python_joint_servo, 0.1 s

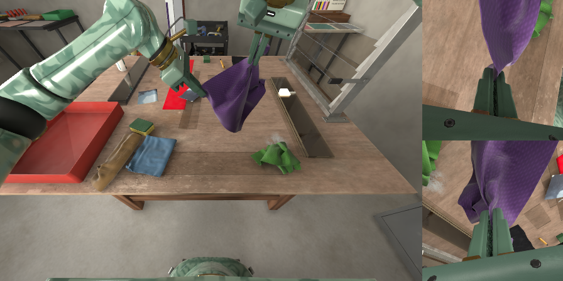R joints 124 26 -84 88 133 -117 -57, 570 -106 354, 33 4 -94, 34 93 16, 3. L joints 94 29 -64 92 119 -90 0, 569 30 263, 16 -59 -79, -99 -9 -14, 2. Torso joints 248. Base. Head 0 50. Camera 182 0 497, 64 0 -77, 0 -100 0
right.servo_j([2.170, 0.455, -1.466, 1.530, 2.322, -2.049, -0.988])
right.gripper.move(0.003)
left.servo_j([1.638, 0.508, -1.109, 1.613, 2.078, -1.579, 0.004])
left.gripper.move(0.002)
torso.move(0.248)
base.move(0.000, 0.000, 0.000)
head.move(0.002, 0.873)

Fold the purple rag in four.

right.servo_j([2.190, 0.459, -1.510, 1.546, 2.323, -2.014, -0.833])
right.gripper.move(0.006)
left.servo_j([1.703, 0.502, -1.152, 1.613, 2.109, -1.656, 0.055])
left.gripper.move(0.000)
